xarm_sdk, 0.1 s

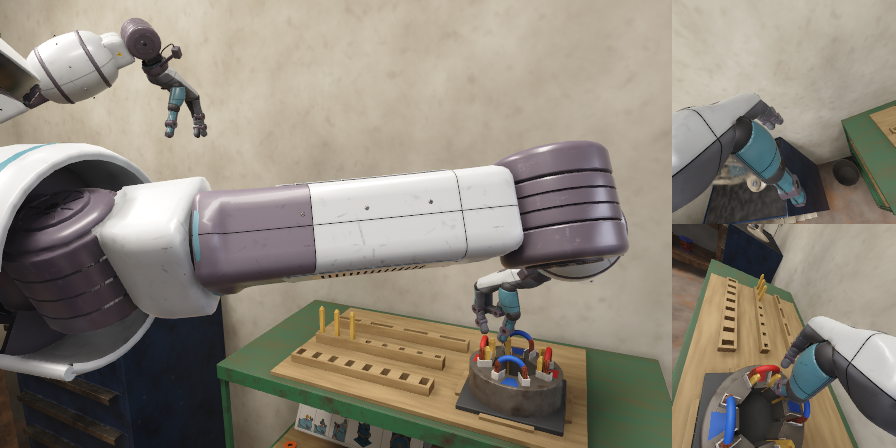R 662 -638 147, 4 4 -100, 66 75 5, 12, tips 21 36 153, 23 81 155, 9 54 87. L 771 180 592, 0 0 -100, -100 0 0, 119, tips 21 14 152, 30 -130 154, 6 -130 154. Base. Camera -310 -596 582, 93 30 -20, 30 -95 -3
right.set_servo_cartesian([661.5, -638.4, 146.7, 176.9, 0.0, 138.7])
right.set_gripper_position(83)
right.move_thumb(21.0, 35.6, 153.0)
right.move_index(23.0, 81.0, 154.9)
right.move_middle(8.8, 54.3, 87.5)
left.set_servo_cartesian([771.4, 179.6, 592.1, -179.9, 0.0, -90.0])
left.set_gripper_position(850)
left.move_thumb(21.5, 13.6, 151.9)
left.move_index(29.9, -129.6, 153.6)
left.move_middle(5.8, -130.1, 154.5)
base.move(0.0, 0.0, 0.0)

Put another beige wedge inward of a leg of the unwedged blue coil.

right.set_servo_cartesian([663.3, -631.9, 167.7, 176.9, 0.0, 139.2])
right.set_gripper_position(89)
right.move_thumb(21.2, 35.1, 153.0)
right.move_index(22.9, 81.0, 154.9)
right.move_middle(8.8, 54.3, 90.5)
left.set_servo_cartesian([771.4, 179.7, 592.1, -179.9, 0.0, -90.0])
base.move(0.1, 0.0, 0.0)
